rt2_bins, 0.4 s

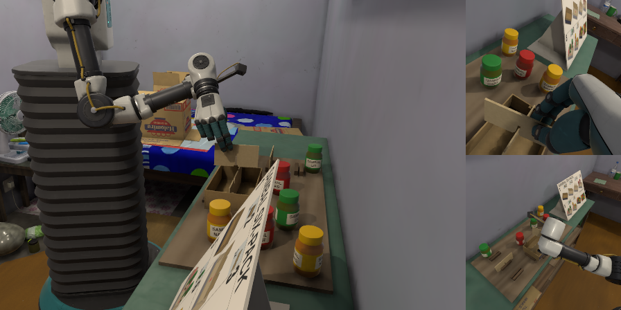R 401 -446 153, 30 -14 -94, -20 -98 8, 0, tips 15 40 124, 24 53 125, 7 53 125, -10 42 56, -22 42 51. Base. Camera 268 -1282 450, 17 92 -36, 99 -16 4

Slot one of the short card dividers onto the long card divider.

0 123 117 116 129 127 98 255 128 128 128 128 128 128 128 128 128 128 128 128 128 128 128 128 128 128
